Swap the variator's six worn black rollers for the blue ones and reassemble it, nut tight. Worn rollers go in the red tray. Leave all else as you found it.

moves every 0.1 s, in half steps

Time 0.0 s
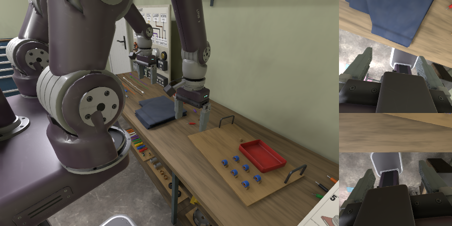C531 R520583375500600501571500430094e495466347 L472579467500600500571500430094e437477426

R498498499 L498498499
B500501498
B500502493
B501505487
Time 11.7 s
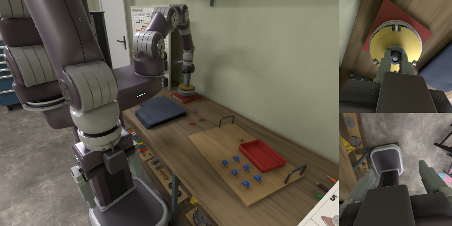C531 R473582312501600500429500429094e445466336 L531612543500600500453500412021e511504498

L498498499499392502500
L498498499499392502500
L498498499499390502500
L498498499500390500500
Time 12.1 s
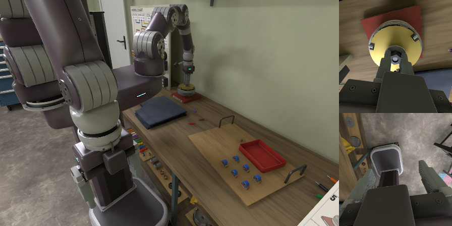C531 R473582312501600500429500429094e445466336 L531612543500600500530500405021e511504498

L498498499500392500500
L498498499499392502500
L498498499499390502500
L498498499500390500500
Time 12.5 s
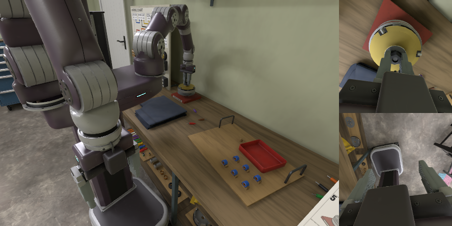C531 R473582312501600500429500429094e445466336 L531611543500600500584500446021e511504498

L498498499500390500500
L498498499500392500500
L498498499500390500500
L498498499500390500500
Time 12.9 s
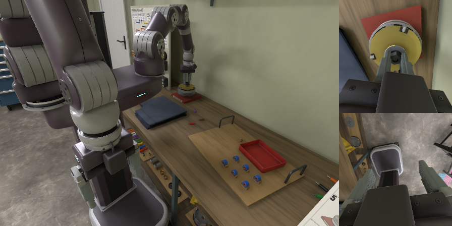C531 R473582312501600500429500429094e445466336 L531611543500600500598500522021e511504498

L498498499500392500500
L498498499500392500500
L498498499499390502500
L498498499499390502500
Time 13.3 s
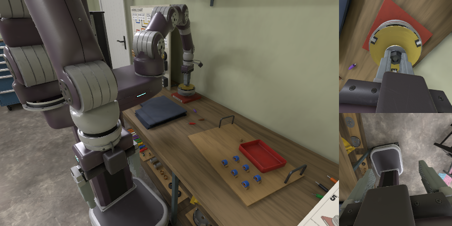C531 R473582312501600500429500429094e445466336 L531611543500600500544500590021e511504498

L498498499500392500500
L498498499500414500500
L498498499500456500500
hold
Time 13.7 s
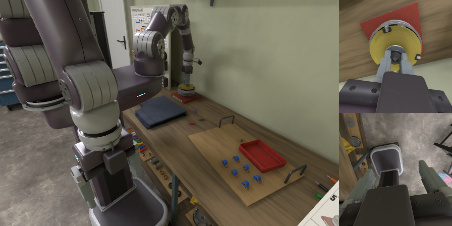C531 R473582312501600500429500429094e445466336 L531611543500600500487500599021e511504498

hold
L498498499500500500512
hold
L498498499500508500500
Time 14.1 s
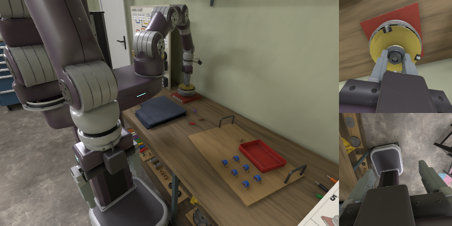C531 R473582312501600500429500429094e445466336 L531611543500600500487500599033e511504498

L498498499500542500500
L498498499500580500500
L500498497500600500500
L500498497500604500500
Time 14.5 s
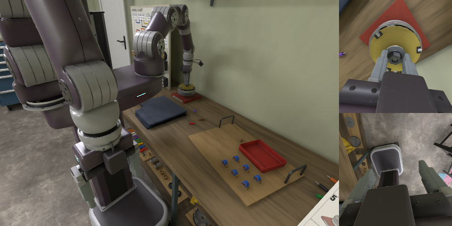C531 R473582312501600500429500429094e445466336 L531611543500600500525500597033e511504498

L498498499500606500500
L498498499500606500500
L497498498500604500500
L498498499500604500500
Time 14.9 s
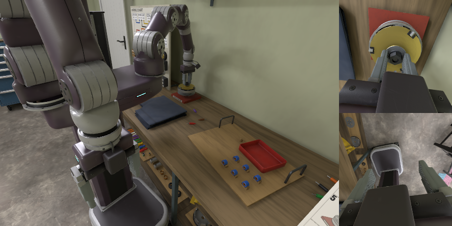C531 R473582312501600500429500429094e445466336 L531611543500600500590500544033e511504498

L498498499500604500500
L500498497500606500500
L500496497500606500500
L498496499500604500500
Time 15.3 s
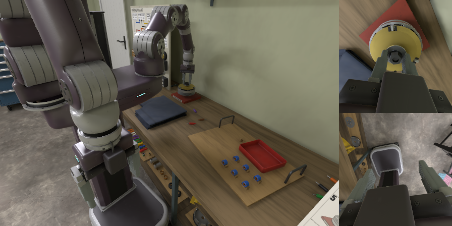C531 R473582312501600500429500429094e445466336 L531611543500600501595500470033e511504498

Re499500502 L498498499500604500500e502498507
L498498499500604500500
L498498499500604500500
L498498499500604500500
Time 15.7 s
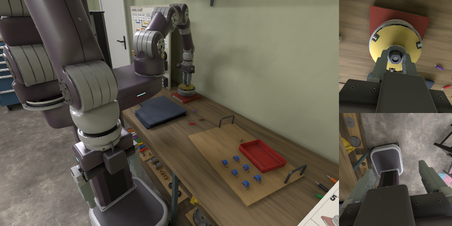C531 R473582312501600500429500429094e445466336 L531611543500600500549500413033e511504499

L498498499500606500500
L500498500500606500500
L500498500500604500500
L500498497500604500500
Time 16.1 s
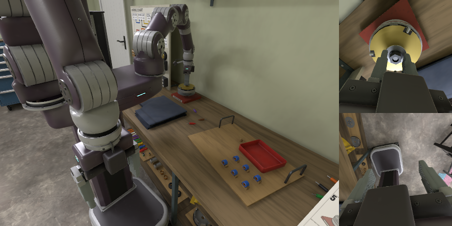C531 R473582312501600500429500429094e445466336 L531611543500600500484500401033e511504499

L500498497500604500500
L498498499500598500500
L498498499500562500500
L498498499501524498500
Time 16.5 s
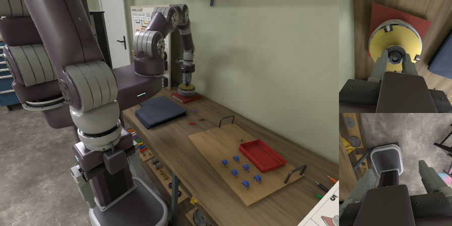C531 R473582312501600500429500429094e445466336 L531611543499600500423500436033e511504499

hold
L498498499500500500500
hold
L500498497
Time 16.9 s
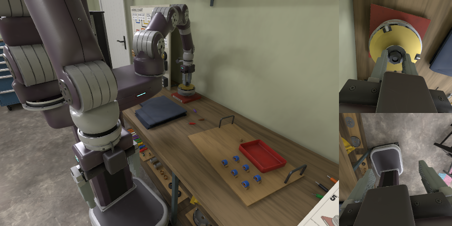C531 R473582312501600500429500429094e445466336 L531611543500600500420500439033e511504499

L500498497500500500467
hold
hold
hold
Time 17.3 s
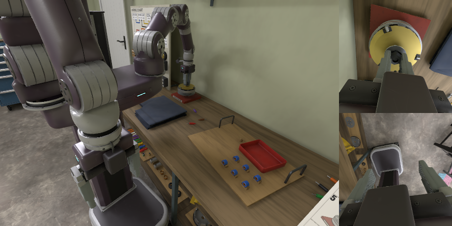C531 R473582312501600500429500429094e445466336 L531611543500600500420500439021e511504499

L498498499500492500500
L498498499500456500500
L498498499500418500500
L498496499500400500500
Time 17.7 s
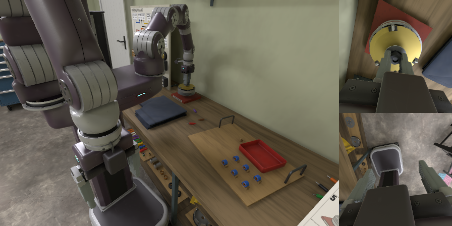C531 R473582312501600500429500429094e445466336 L531611543500600500442500418021e511504499

L498496499500396500500
L498496499500396500500
L498498499500396500500
L498498499500396500500
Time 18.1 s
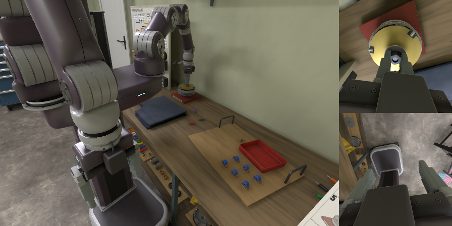C531 R473582312501600500429500429094e445466336 L531611543500600500504500400021e511504499

L498498499500394500500
L498496499500394500500
L498496499500396500500
L498496499500396500500
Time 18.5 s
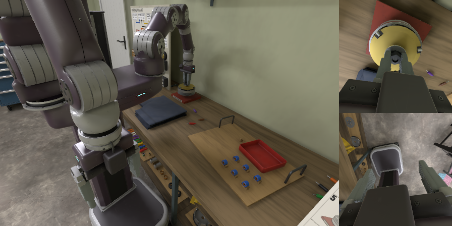C531 R473582312501600500429500429094e445466336 L531611543500600500578500438021e511504498

L498496499499396502500
L498496499499394502500
L498498499500394500500
L498498499500396500500
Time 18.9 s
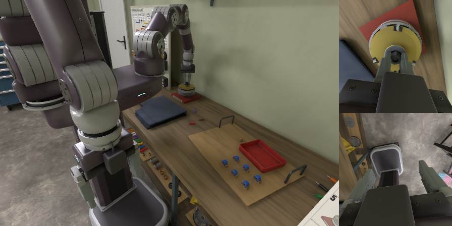C531 R473582312501600500429500429094e445466336 L531611543500600500600500509021e511504498

L498498499500396500500
L498498499500396500500
L498496499500394500500
L498496499500394500500
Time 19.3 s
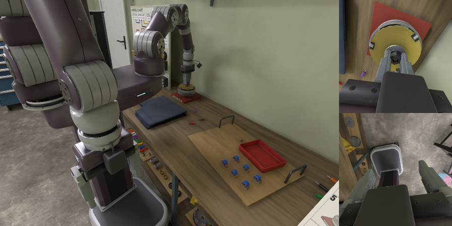C531 R473582312501600500429500429094e445466336 L531611543500600500566500575021e511504498

L498496499499394502500
L498498499499396502500
L497498498500402500500
L497498498500438500500
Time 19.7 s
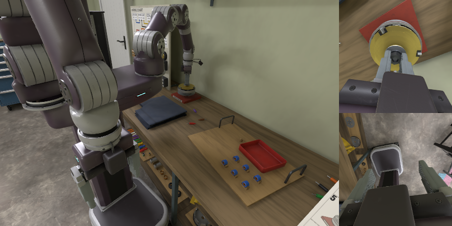C531 R473582312501600500429500429094e445466336 L531611543500600500506500600021e511504498

L497498498500476500500
hold
hold
L498498499500500500512
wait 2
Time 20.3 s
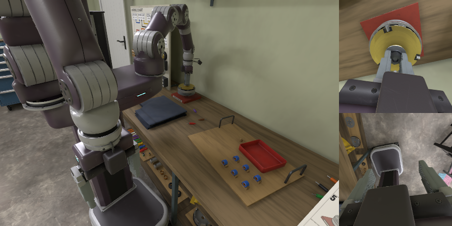C531 R473582312501600500429500429094e445466336 L531611543500600500486500599021e511504498

hold
hold
hold
L498498499500508500500
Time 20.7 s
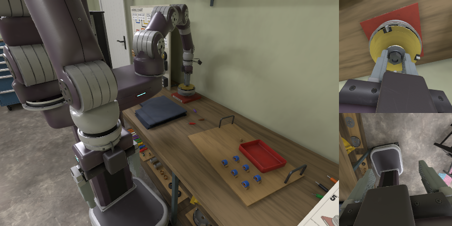C531 R473582312501600500429500429094e445466336 L531611543500600500487500599033e511504498

L498498499500542500500
L498498499500580500500
L500498497500602500500
L500498497500606500500
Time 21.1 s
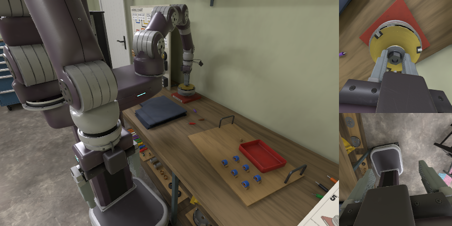C531 R473582312501600500429500429094e445466336 L531611543500600500535500594033e511504498

L498496499500604500500
L498496499500604500500
L498498499500604500500
L500498497500604500500
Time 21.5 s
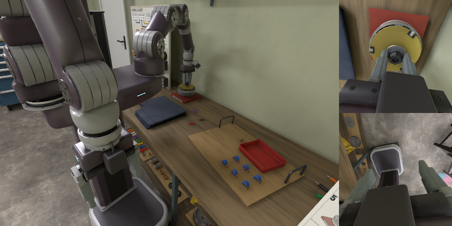C531 R473582312501600500429500429094e445466336 L531611543500600500590500544033e511504498

L500498497500606500500
L498498499500606500500
L498498499500604500500
L498498499500604500500
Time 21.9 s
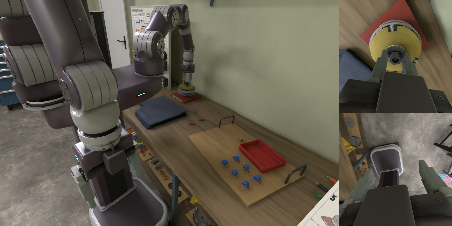C531 R473582312501600500429500429094e445466336 L531611543500600500595500470033e511504498

L498498499500604500500
L498498499500604500500
L500498497500604500500
L500498497500606500500
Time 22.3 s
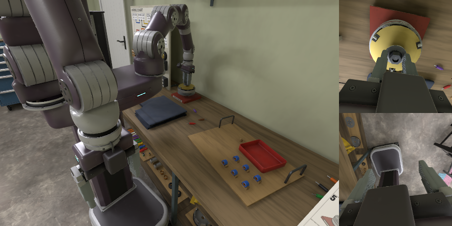C531 R473582312501600500429500429094e445466336 L531611543500600500557500418033e511504498

L498498499500606500500
L498498499500604500500
L498498499500604500500
L498498499500604500500
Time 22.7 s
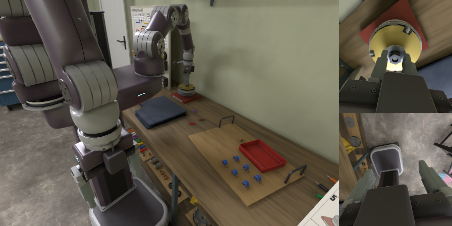C531 R473582312501600500429500429094e445466336 L531611543500600500475500403033e511504498

L498498499500604500500
L498498499500598500500
L498498499500564500500
hold
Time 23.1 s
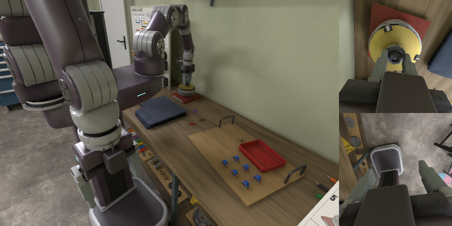C531 R473582312501600500429500429094e445466336 L531611543500600500423500436033e511504498

hold
hold
L501496498501500498467
hold
